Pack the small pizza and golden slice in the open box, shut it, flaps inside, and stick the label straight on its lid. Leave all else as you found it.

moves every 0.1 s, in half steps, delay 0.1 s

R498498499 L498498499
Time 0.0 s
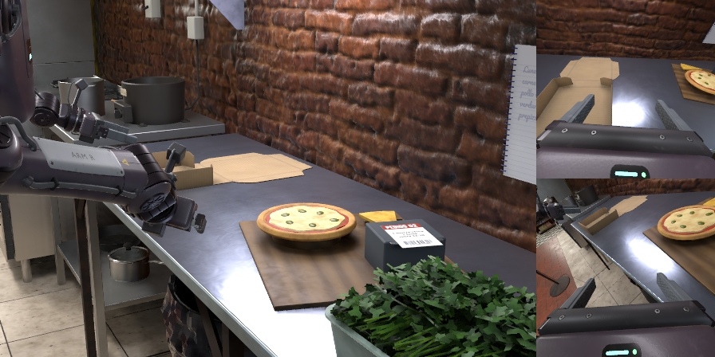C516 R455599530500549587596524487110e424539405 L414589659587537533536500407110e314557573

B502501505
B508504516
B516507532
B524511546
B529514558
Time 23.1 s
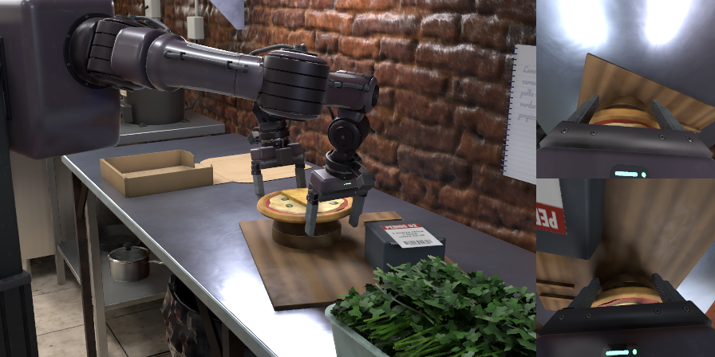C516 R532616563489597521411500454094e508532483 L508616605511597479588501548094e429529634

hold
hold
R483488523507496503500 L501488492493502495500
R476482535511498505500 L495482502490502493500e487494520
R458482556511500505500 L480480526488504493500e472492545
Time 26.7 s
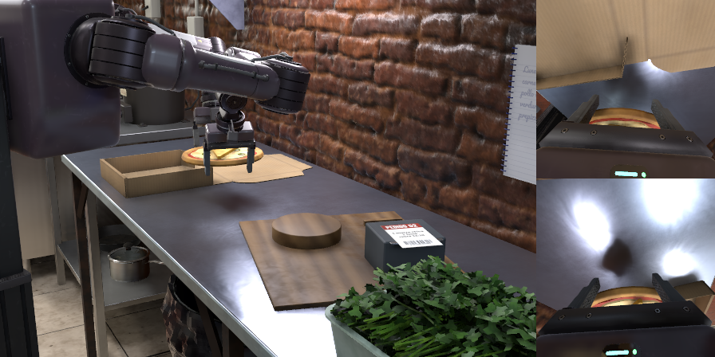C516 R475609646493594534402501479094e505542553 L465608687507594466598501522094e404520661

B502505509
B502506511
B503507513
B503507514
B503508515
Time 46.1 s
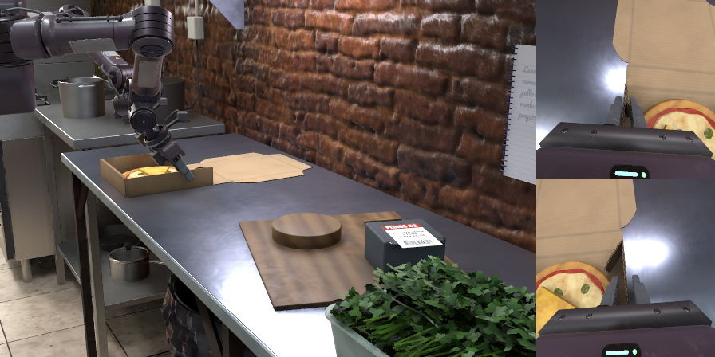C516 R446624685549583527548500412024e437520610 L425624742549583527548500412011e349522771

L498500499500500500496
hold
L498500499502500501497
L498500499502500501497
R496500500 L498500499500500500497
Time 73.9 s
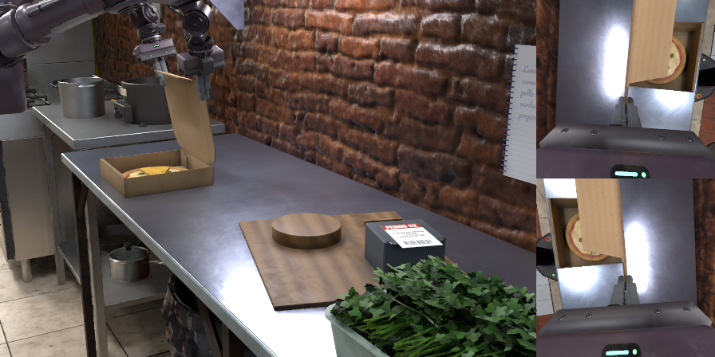C516 R458568683501595532587484546002e426497593 L423568749527595483413517453002e328489766

R524498510 L526498511 B485501500
R525498509 L526498509 B485501500
R526498509 L526498509501500498500 B485501500
R528498510 L528498510 B484501500
R528498510 L528498510 B484501501
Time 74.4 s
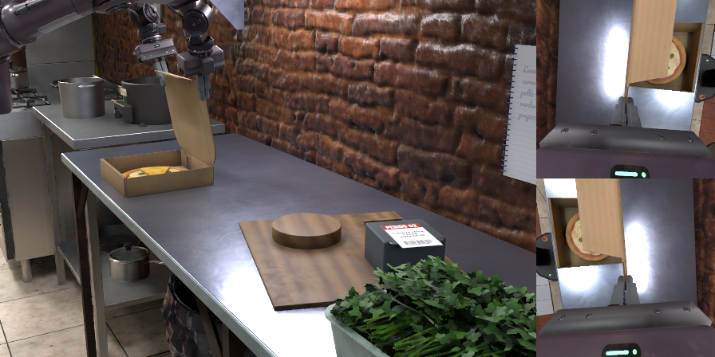C516 R458568683501595532587484546002e419497596 L423568749527595483413517453002e327489760

R526500509 L528498510 B484501500
R526500509 L528498510 B484501500
R526500509 L528498510 B485501500
R525498509 L525498509 B486501501
R525498509 L525498509 B486501500
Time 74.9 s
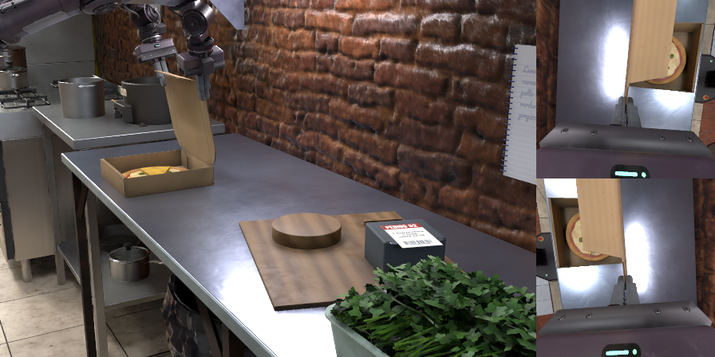C516 R458568683501595532587484546002e412497600 L423568749528595483413517453002e327490753

R523500508 L523498508 B487501500
R517500505501502498500 L519498506503502499500 B489501500
R515500505 L517498505 B490501500
R515498505 L515498505 B491501500
R510498502 L510498502 B493501500
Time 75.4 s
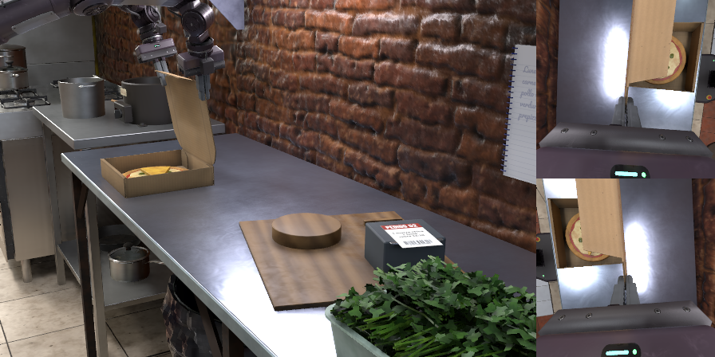C516 R458568683501595532587484546002e405498604 L424568749527595483413517454002e327492746

R506498501 L506498501 B495500500
R504498500 L504498500 B496500500
hold
hold
R496498498
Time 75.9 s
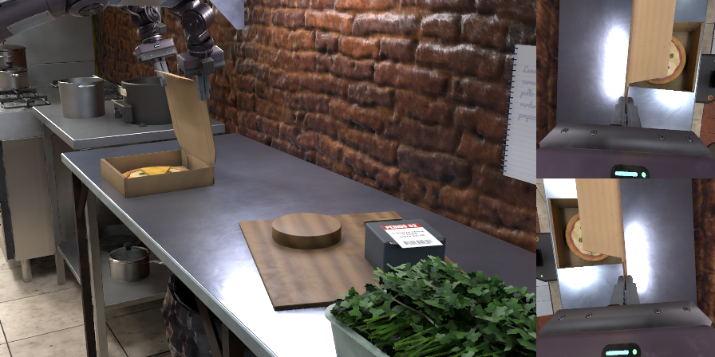C516 R458568683501595532587483546002e403498606 L424568748528595483413517454002e327493743

L498498499
hold
L496498498
hold
hold
R493500497502514501500 L493498495498486499500
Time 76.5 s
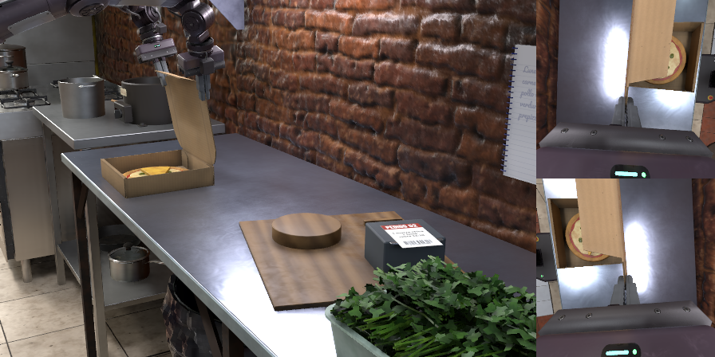C516 R458568683501595532587483546002e403498606 L424568748528595483413517454002e327493743

R487500494504528502500 L490500493494472498500
R483502493507540503500 L487500490493460495500
R481502494509550504500 L487500490493452495500
R480502496509554504500 L488502488492448494500
R482502496508554506500 L490502489492446494500
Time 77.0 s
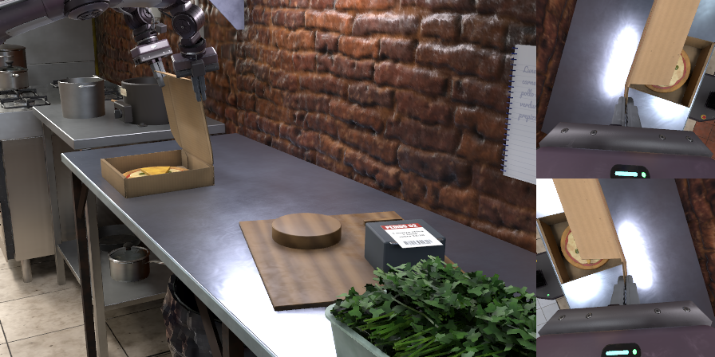C516 R456569682509593535597483519002e404501596 L422569747534593488430517431002e321494749

R483500499510554507500 L490500487491444496500
R483502499510554507500 L490500487489444495500
R482502501508554506500 L490502487491446496500
R482502501509556504500 L493500486491446496500
R483502504508556506500 L493500486491446496500
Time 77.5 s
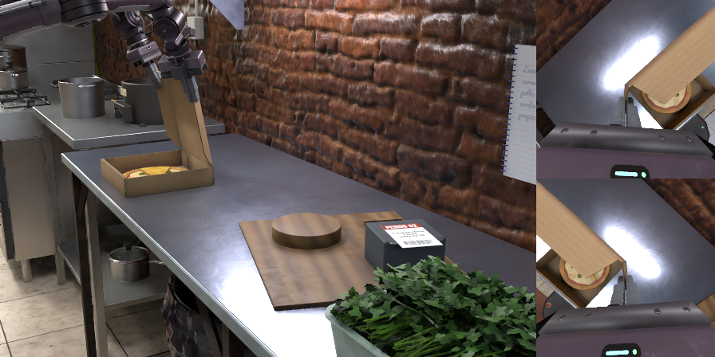C516 R451569682523591534594488469002e405504590 L420569744541591500473512405002e316497754

R483500504508554506500 L495500487491446496500
R485500504508554506500 L496500485491444496500
R484500506508556506504 L497502486491444496500
R486502507509556504500 L497502486492446494500e528500480
R484502506510554502500e496488533 L495502487492446494500
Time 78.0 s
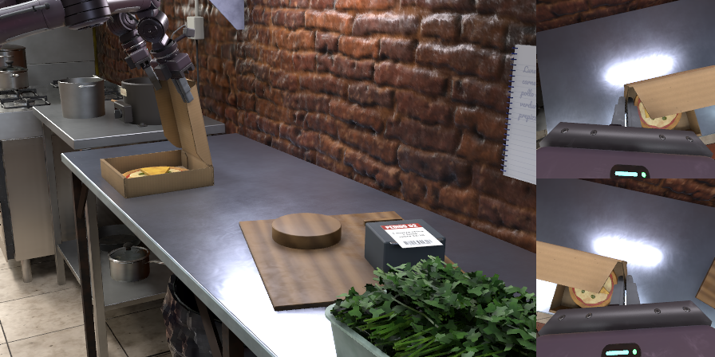C516 R448570684535590527567496426002e406505593 L419570740542590514523504403002e319498753

R475508498514544497500e495482515 L482508481497454488500
R464516489516532487500e498494488 L468516478502466479500
R453526477518520479500 L455524474509482474500
R448532473516510474500 L448530473514490473500
R447536471515504471500 L448536473515494471500
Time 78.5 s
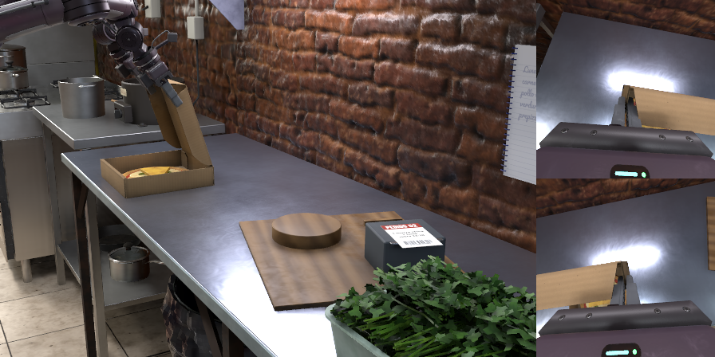C516 R440573683552582526539504408003e405504592 L414573735551581528553496415003e318499754

R448540473515502471500 L449540476516496472500
R454544476515504471500 L453544477516496472500
R458548477517504470500e510544513 L457548479515494471500
R459552478517502470500e511552516 L460552481515496471500
R464550482513500471504e507538529 L464550482516498474500e549542478
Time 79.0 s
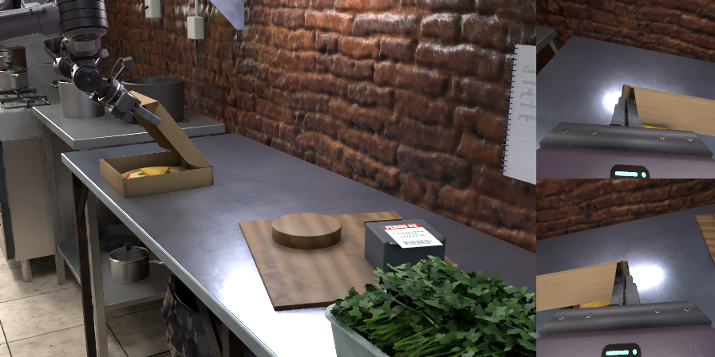C516 R427584676574557537541507409003e407512588 L401583728573556540552493415003e316506757

R478534486501494477500e498486545 L475536491519504486500e547506468
R491518490492488483500e491436551 L488518502520512498500e533462464
R500504491492492492500 L496506505512508503500e517464477
R501500494496498498500
hold
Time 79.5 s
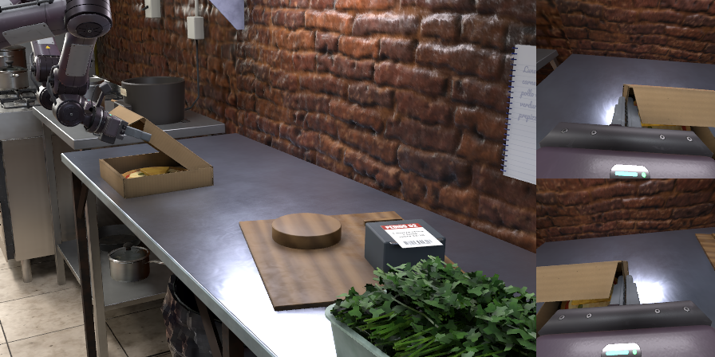C516 R422592672580540544548499412002e406509597 L395591725582540542545501411002e325504751

L500500504
hold
hold
R498498499500500500500 L499498497500500500500
hold
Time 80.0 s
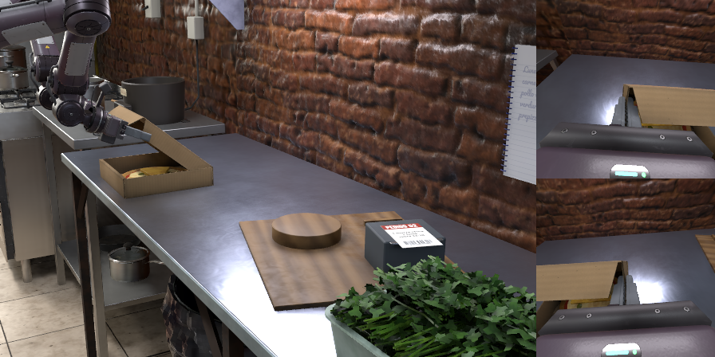C516 R422592672580540544549499413002e406508598 L395591725582540541545501411002e325504750

hold
hold
R498498499502500501510 L498498499498500499510
hold
hold
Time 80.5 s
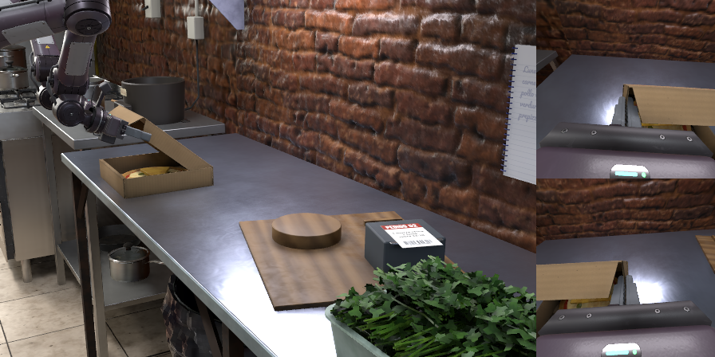C516 R422592672580540544549498413002e406507598 L395591725582540541544502410002e325503750

hold
hold
hold
R495498502 L498498495
R488510497495500511500 L492510494495500511500
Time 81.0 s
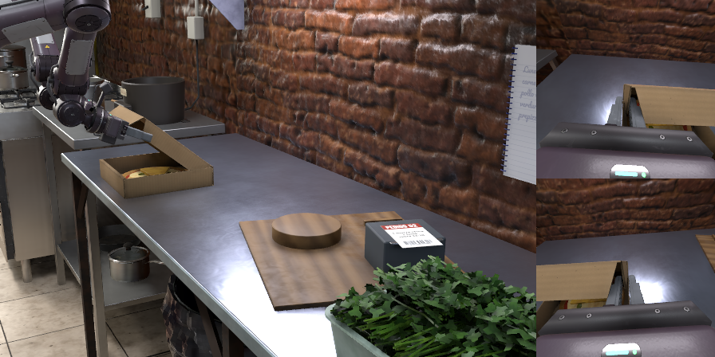C516 R423592672580540544549499413012e406506598 L395591726582540541544501410012e325502750

R482524490488498523500 L483526493490502524500e488482503
R483532479481492533500e487456466 L472536499485510535500e458466517
R488534468476484540500e483458425 L463538510482518542500e419470541
R505520454477474533500e479484373 L459522534485526539500e374490563
R523502447483466525500e469514340 L462502558488534532500e340518572
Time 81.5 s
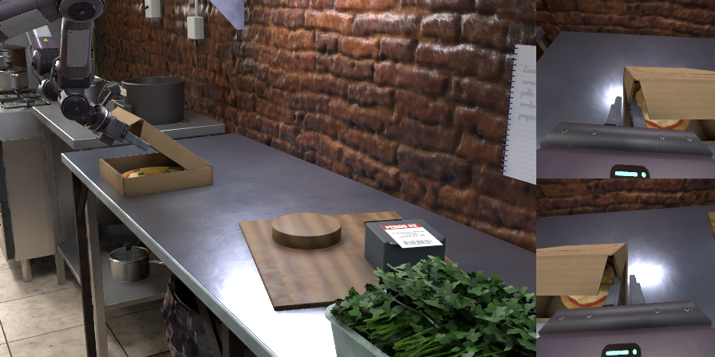C516 R420599668566563542554499416012e404500590 L390598726572562531538502407012e316497754

R544494454485466520500e465536360 L468470558482524522500e343532556
R565496465486470518500e475544413 L469442546472498519500e375536533
R578502490487480516500e501538478 L475424528468474514500e424530515
R587506520488490512500e525534533 L484418511466454509500e469516506
R586510542489498510500e536530563 L493420497466444507500e507494499
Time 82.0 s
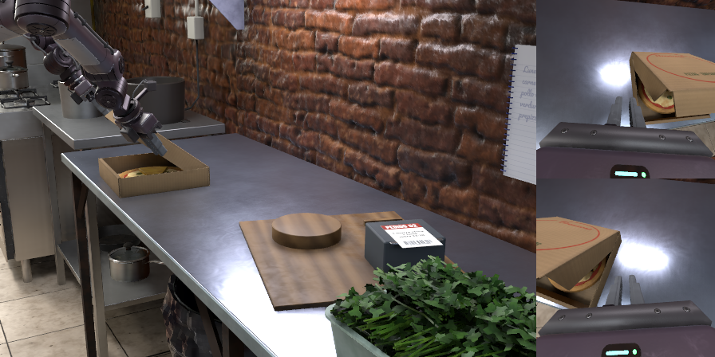C516 R434599659540580545575500433012e398507561 L381588738560580509532487406012e279504766

R584510547490502509500 L497424488467442505500
R578506551494504508500 L503432477470440504500
R572506560498506510500 L512444468470440504500
R559510569502512512500 L524460456471438502500
R546514581506516516500 L536478448472438503500e593450462
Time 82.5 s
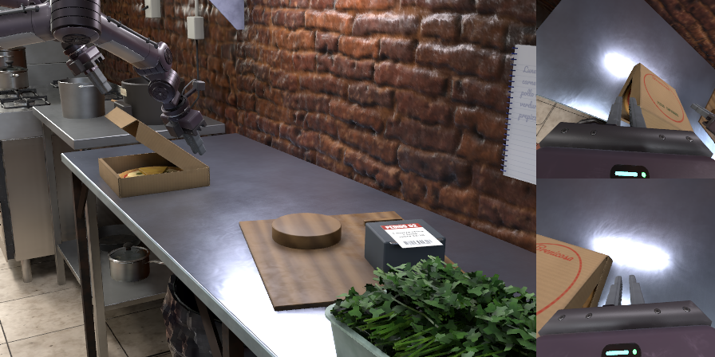C516 R457602673532586539574503433012e406512582 L382570735550586513575465444012e285498764

R527516593514518519500 L548494440474436504500e607452449
R508516597519522521500 L555504434475436502500e612468442
R496516599523524523500 L557510429475436502500e610486439
R490516598523524523500 L555510428475436502500e601488428
R488514588520522520500 L548508434478442501500e583490429
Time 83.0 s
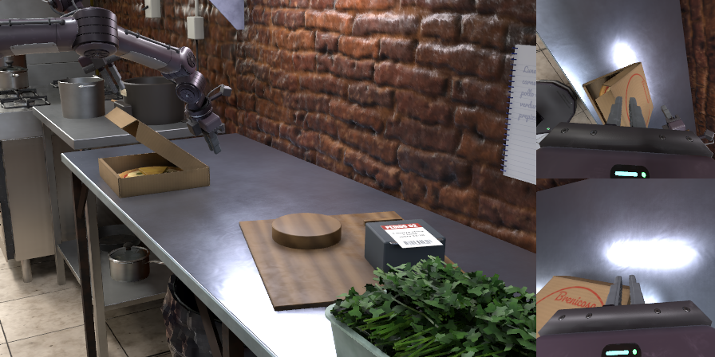C516 R464607699522586545558526422012e407522607 L396568719538591518592461505012e313488751

R489510571517518516500 L538506447482452501500e565502445
R492506544511512509500 L523504467487468501500e542508468
R494500519506506502500 L508502486
hold
hold
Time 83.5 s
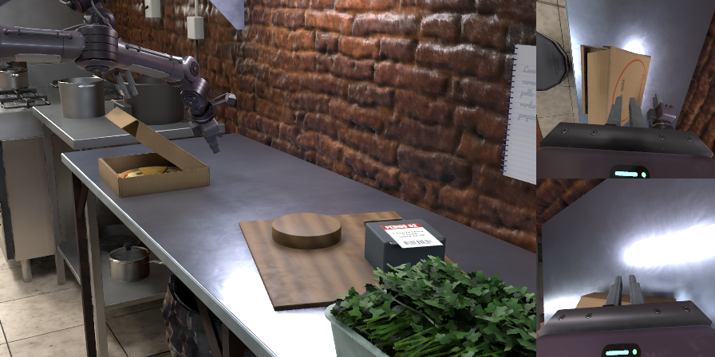C516 R462610715518583553542543420012e403530621 L405570707530594517583466544012e327487739

hold
hold
hold
L498498504
hold
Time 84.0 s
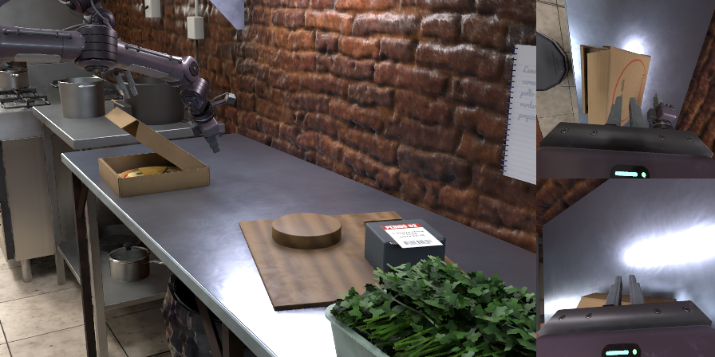C516 R462610715518583553542543420012e403530620 L405570707530594517583466543012e327487739

hold
hold
R493504495500500500488 L495504487500500500528
R490510493500502500500 L494510473500502500500
R486516492 L493516462500504500500
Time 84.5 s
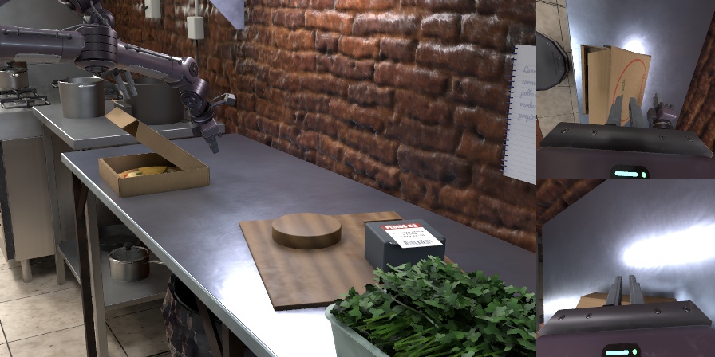C516 R461611715518583553542542420012e404530620 L405571706530594517583466543012e327487739

R482518492500502500500 L492520457500504500500
R482518492500504500500 L490526458500504500500
R483518493500504500500 L485530463500504500500
R483518493 L481534474
R483516493500502500500 L479540482501502498500
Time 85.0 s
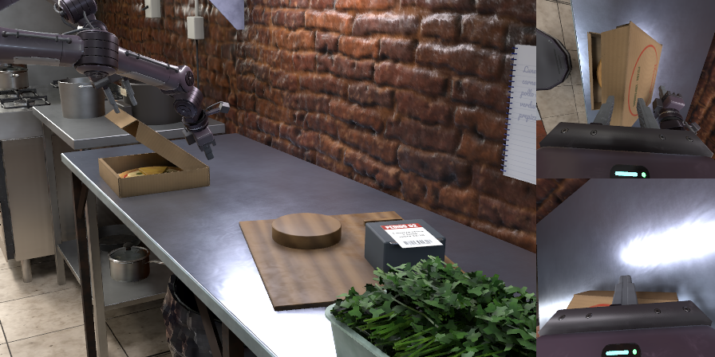C516 R458616713520583553539542418000e404532617 L403578695531594516585466540040e332489735

R483512493 L481544489502500494500
R483506493500502500500 L482544492503500493500e512520498
R485500494 L483544495503500493500e510516498
R487498494 L485546495503500493500e512520497
L490546498503500493500e515524496
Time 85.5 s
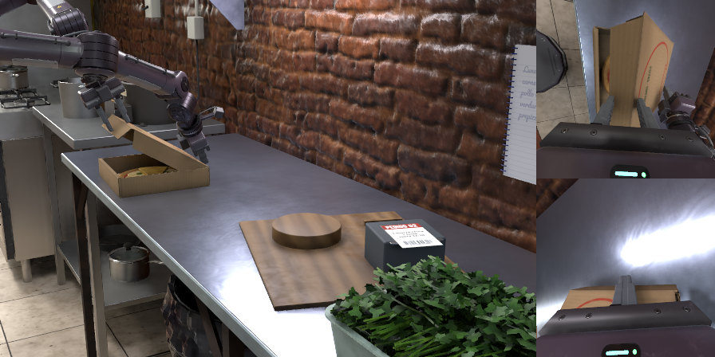C516 R454619711520583552538543418000e405533613 L398590693536592518583460539041e335494735

L496546500503500493500
L499542502503500493500
L499538502502500494500
L500534500502500494500
L502530501503500493497
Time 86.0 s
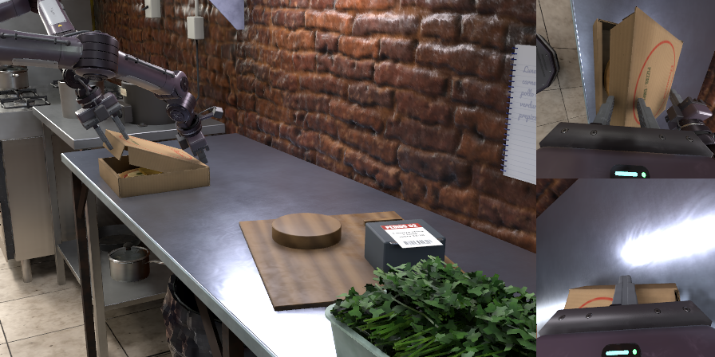C516 R454619711520583552538543418000e405533613 L397602692541589520580454538041e339500734

R496498498 L504528502503500493500
L503526503503500493509
L501526503503500493500
L499524502506500492500e513514486
L500522500505500493500e513514484
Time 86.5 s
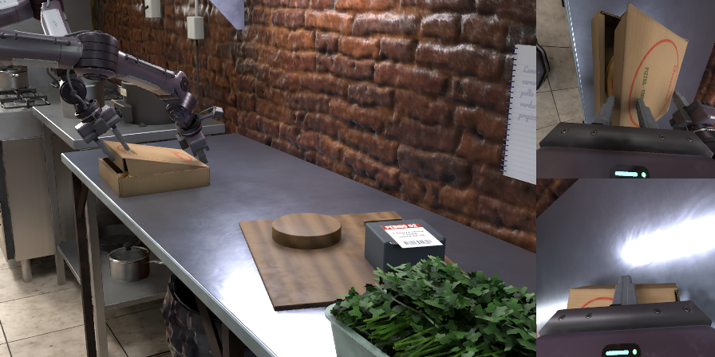C516 R454619711520583552538543418000e405533613 L398609693547585523577448536039e342505732

L498518499502500494500e508512491
hold
hold
hold
L498502499496500509500
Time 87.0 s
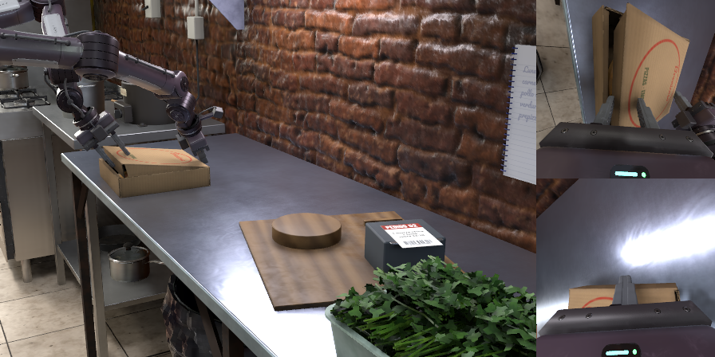C516 R454619711520583552538543418000e405533613 L398612693550583524575444535040e344507730

L496504500491500520500
L494506499487500529500
L494508499484500537500
L493508501481500540500
L491508500481500538500
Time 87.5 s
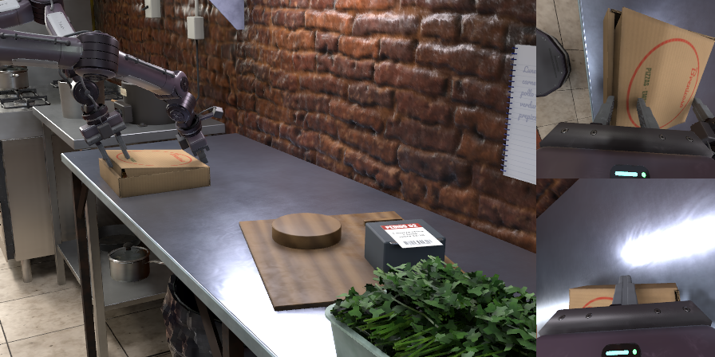C516 R454619711521583552538543418000e405533613 L397614692529595514586468540040e342508733

L492508499483500539500
L493506497483500539500e514514482
L493504497485500530500e516514479
L494502498491500520500e512510483
L496504500495500511500
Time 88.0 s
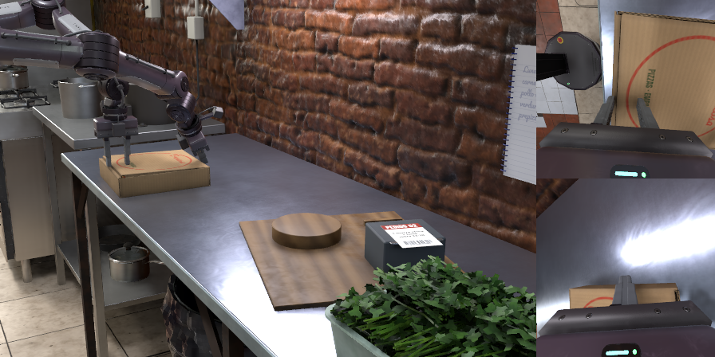C516 R454619711520583552538543418000e406533612 L396616692497600499591503542040e344511732

L496506500498500506500
L496506500498500504500
L496506500
hold
hold
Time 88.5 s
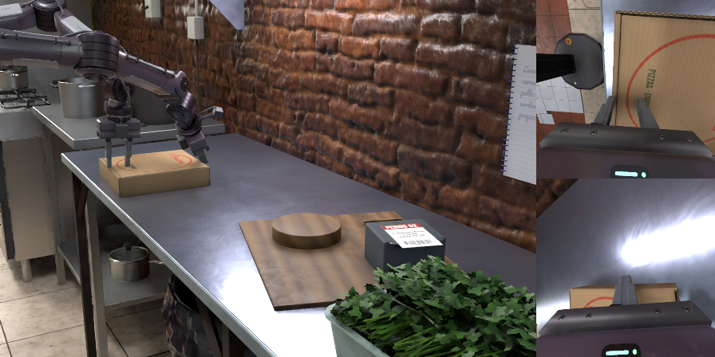C516 R454619711520583552538543418000e406533612 L396617692493600497590508542040e345513730

hold
R496476498 L496484500500500500490
R493450495500498500500 L496464500
R482422481498492495500 L498444506501502494500
R465412461493484491500 L497434516504504486500
R446414439489472486500e506434435 L500434541506508470500
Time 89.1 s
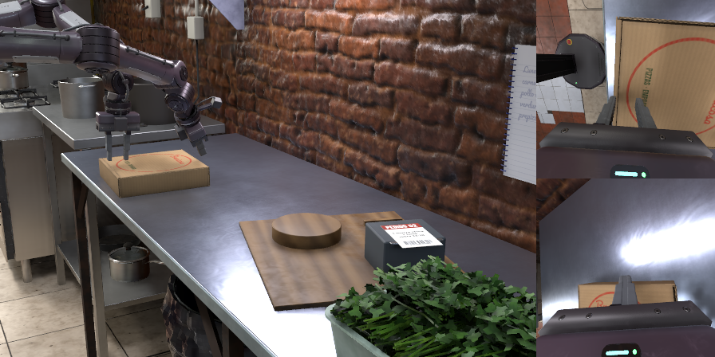C516 R452610709520583552541541419000e407528608 L396610692494600497591507541030e343509732

R431424422483464484500e500432426 L502440566508512451500
R425430417481462483500e492438422 L503444578510514441500
R423432416481460483500e486446422 L504446582513514440500
R426432415483458484500e480450426 L504444580516514439500
R426432413483458484500 L503442578518514438500e384504565
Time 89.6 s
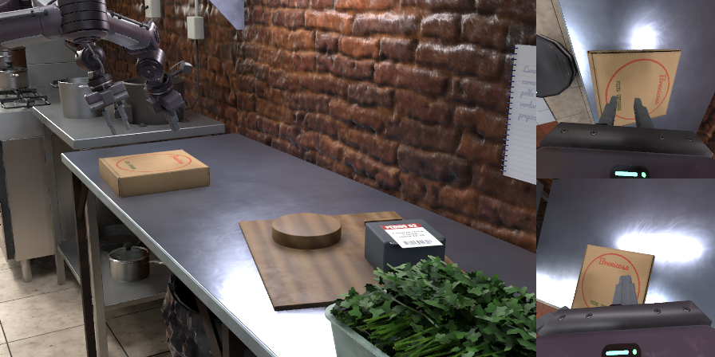C516 R435588689518587547570522432000e406510586 L397594710537593505588463530030e321499752

R426432413482458486500 L501442577520512439500e374536565
R427434416484458487500 L500442574521512442500e364570561
R437442429488464488500 L499450567518508449500e374582543
R452456444491474492500 L498460556515504461500e398574523
R475476467493486497500 L499478532510502478500e446546509
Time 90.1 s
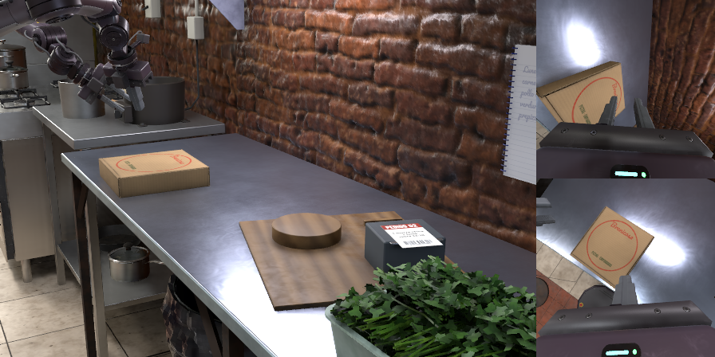C516 R416571667514590541592503461000e398501565 L397579729581558512557419510030e285510768

R494494489496494500500
hold
R501500498
hold
hold
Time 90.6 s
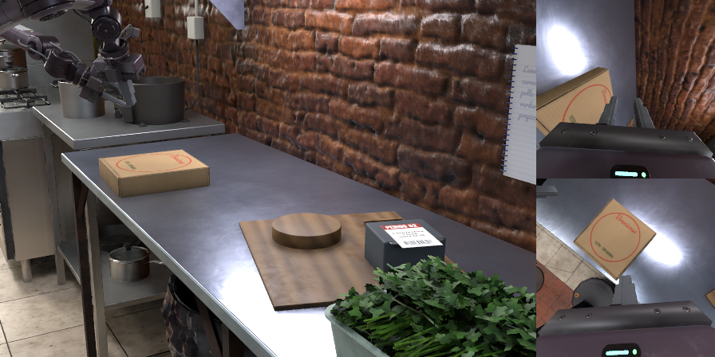C516 R414568663513591538595500467000e396499563 L398576734586550513549413506030e278516769

R494498498 L494496498
R494496498 L494498498
L496498498
R498498499
hold
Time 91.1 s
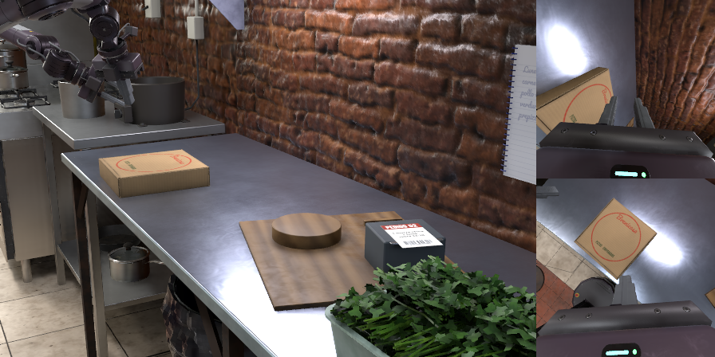C516 R413567663513591538595500467000e396499562 L397576734586550513549413506030e277516769

hold
hold
B501497500
B502493499
R499500497 B503487498
B504482497
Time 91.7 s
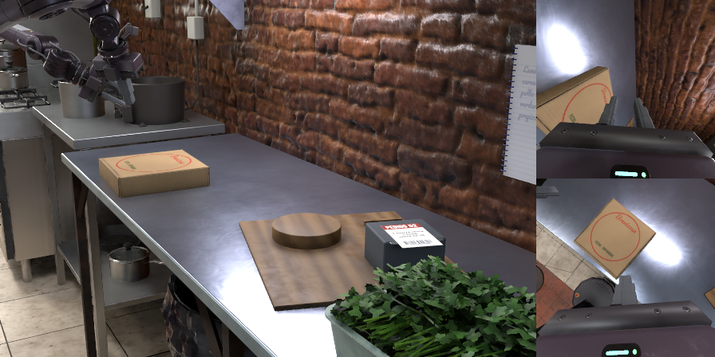C516 R414567662513591538594500467000e397499561 L398576733586550513549413507030e278516768

B506477496
B507473495
B508468494
B509464494
B510460494
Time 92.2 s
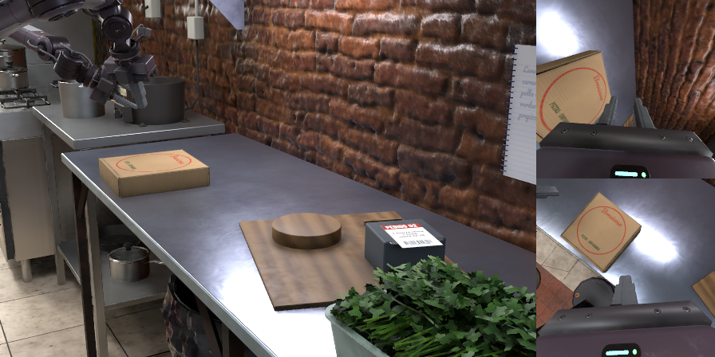C516 R425568648514591538594500465000e405499549 L410576719586550512549413506030e290516758

B511456493
B512452492
B512449491
B513446490
B514443490
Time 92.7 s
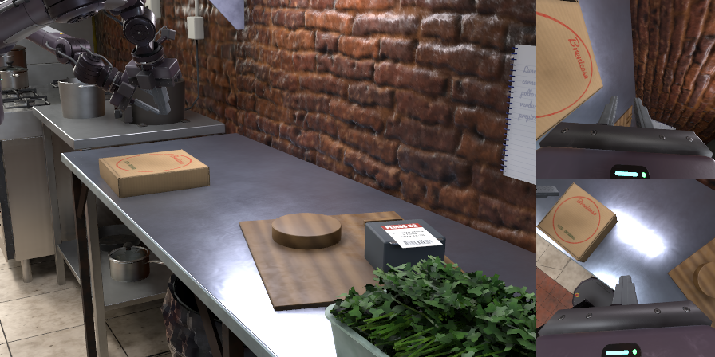C516 R443568624515591538593500463000e419499527 L430576695586550509550413504030e310516738

B515440490
B516437490
B516435489
B516434489
B516433488
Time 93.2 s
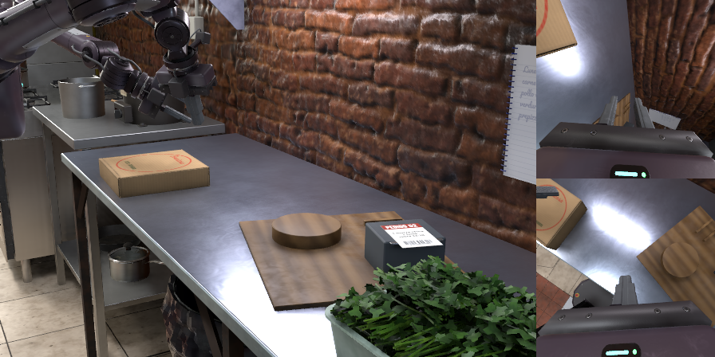C516 R466568592516591537591500459000e438499496 L456576663587550505550413502030e337516712

B517432488
B517431488
B517430489
B517430489
B517431488
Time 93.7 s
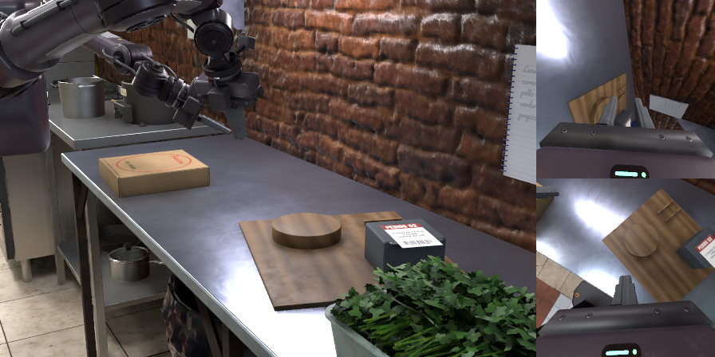C516 R489568554518591536589500455000e457499460 L483576626587550502550413500030e366516680

B516432488
B516434489
B516435489
B516437489
B515439490
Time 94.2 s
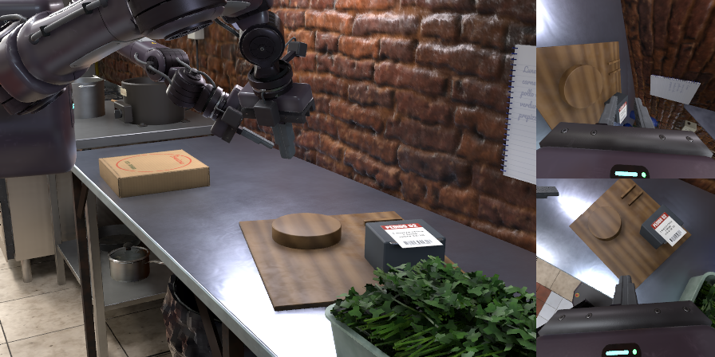C516 R511568517520591536587500451000e475499424 L507576589587550498550413498030e393516648

B514441490
B514444491
B513447491
B512451492
B511454492
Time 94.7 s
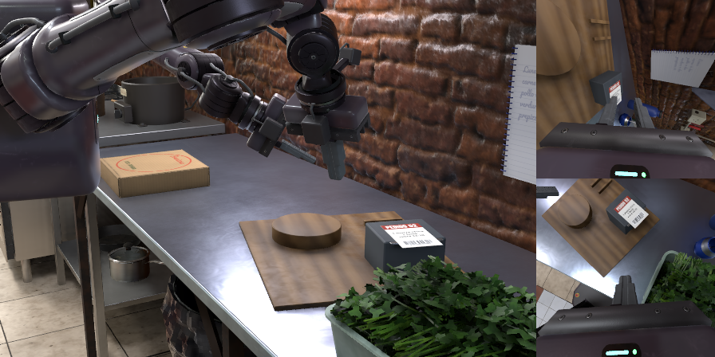C516 R528568484521591535585500448000e488499393 L527576557587550495550413496030e415516619

B511458493
B510462493
B508467494
B507471495
B506476496
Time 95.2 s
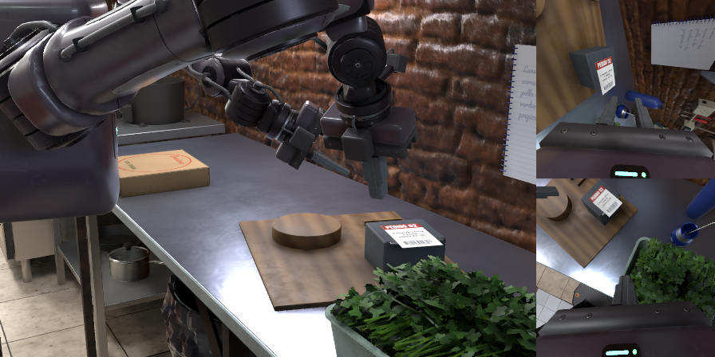C516 R538568462522591534584501446000e497499370 L540576534586550493550413494030e431516599

B505480497
B504485498
B503490499
hold
hold
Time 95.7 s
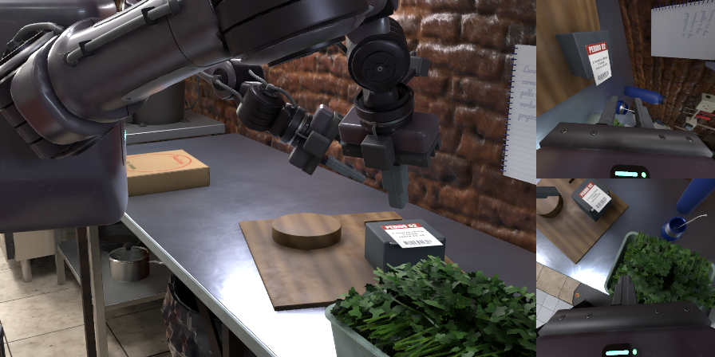C516 R543568453522591534584501445000e501499360 L545576525586550492549413494030e437516590

hold
hold
hold
hold
L505520489500492489500e523526497
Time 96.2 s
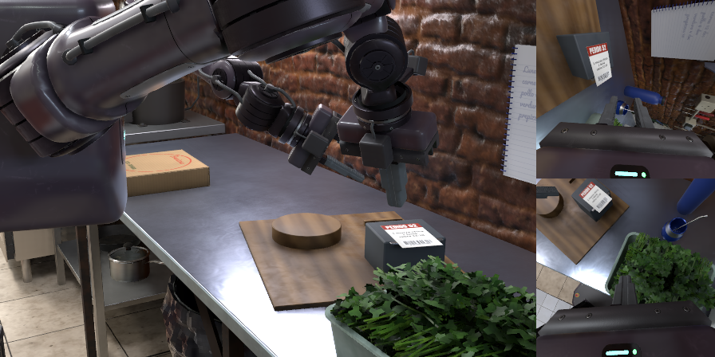C516 R542568454522591534584500445000e501499360 L544576526586550492549413494030e437516590

L507542483501482478500e544554493
L504548486500480476500e555562485
L504544491501482478500e562560477
L504542491500482480500e576562465
L505542489500482480500e584568452
